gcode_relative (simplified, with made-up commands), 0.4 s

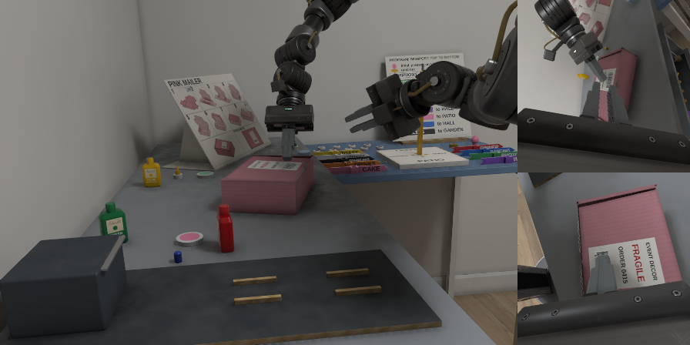R 474 -164 95, 11 63 -77, 99 -17 0, 0. L 336 -82 173, 64 -68 -37, -41 10 -91, 13. Base. Camera 500 821 305, 4 -97 -25, -100 -3 -5

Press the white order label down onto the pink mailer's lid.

T1 G91 G1 X-7.3 Y1.9 Z-12.5 A0.0 B0.0 C0.0 S0.3
